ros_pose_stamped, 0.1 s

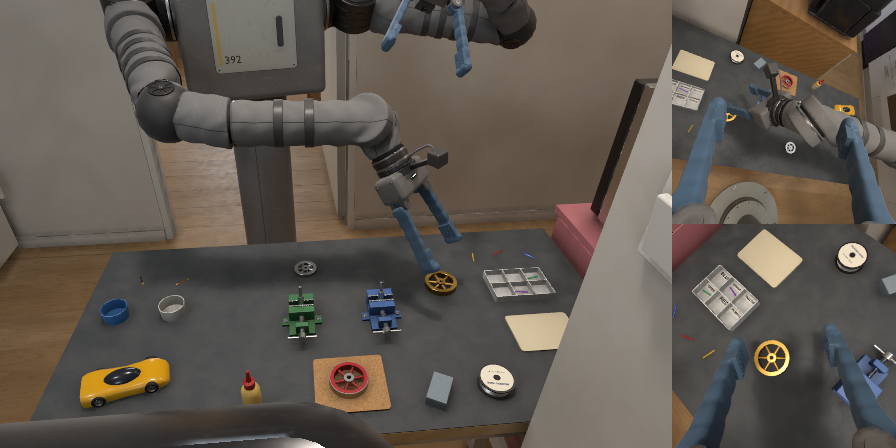R 589 245 107, 43 40 -81, 68 -73 0, 86. L 443 251 400, 68 -33 -65, -13 -93 34, 124. Camera 1188 -90 616, -80 20 -56, 24 97 -1
right_pose: {position: {x: 0.5892, y: 0.2446, z: 0.1074}, orientation: {x: -0.884, y: -0.348, z: -0.289, w: 0.114}}
right_gripper: {position: 0.0857}
left_pose: {position: {x: 0.4435, y: 0.2509, z: 0.4002}, orientation: {x: 0.908, y: 0.004, z: 0.376, w: 0.186}}
left_gripper: {position: 0.1240}

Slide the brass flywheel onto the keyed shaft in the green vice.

right_pose: {position: {x: 0.5718, y: 0.2671, z: 0.0678}, orientation: {x: -0.883, y: -0.351, z: -0.289, w: 0.115}}
left_pose: {position: {x: 0.4436, y: 0.2508, z: 0.4003}, orientation: {x: 0.908, y: 0.004, z: 0.376, w: 0.186}}
